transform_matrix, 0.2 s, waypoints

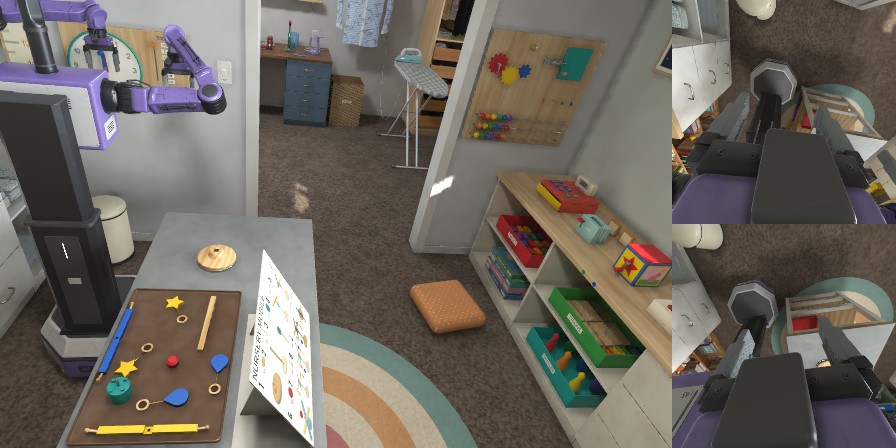R 308 -371 415, 0 0 -100, 0 -100 0, 94. L 420 -49 453, 0 0 -100, 0 -100 0, 94. Base. Camera -1486 -736 992, 81 -17 -56, -13 -98 12
right matrix: 1.000 -0.001 0.001 0.308 -0.001 -1.000 -0.002 -0.371 0.001 0.002 -1.000 0.415; gripper: 0.094
left matrix: 1.000 0.001 0.000 0.420 0.001 -1.000 -0.001 -0.049 0.000 0.001 -1.000 0.453; gripper: 0.094
base: 0.000 0.000 0.000

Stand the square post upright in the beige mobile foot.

right matrix: 1.000 -0.001 0.000 0.308 -0.001 -1.000 -0.001 -0.373 0.000 0.001 -1.000 0.415
left matrix: 1.000 0.001 0.000 0.421 0.001 -1.000 0.000 -0.051 0.000 0.000 -1.000 0.452
base: -0.019 0.000 0.053
